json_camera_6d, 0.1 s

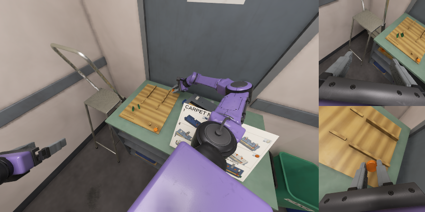R 124 -134 903, -61 29 74, -12 -96 27, 26. L -406 141 382, -11 -11 99, 99 -11 10, 94. Base. Head -49 49. Camera 708, 0 -66 -75
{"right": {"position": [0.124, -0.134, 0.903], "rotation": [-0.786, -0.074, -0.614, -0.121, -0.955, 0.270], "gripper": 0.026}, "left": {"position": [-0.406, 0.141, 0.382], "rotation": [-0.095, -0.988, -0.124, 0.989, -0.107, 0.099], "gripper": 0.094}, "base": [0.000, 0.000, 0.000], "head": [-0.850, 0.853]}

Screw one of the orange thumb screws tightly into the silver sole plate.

{"right": {"position": [0.175, -0.122, 0.892], "rotation": [-0.826, 0.057, -0.560, -0.255, -0.925, 0.283], "gripper": 0.000}, "left": {"position": [-0.406, 0.141, 0.382], "rotation": [-0.095, -0.988, -0.124, 0.989, -0.107, 0.099], "gripper": 0.094}, "base": [0.000, 0.000, 0.000], "head": [-0.850, 0.853]}
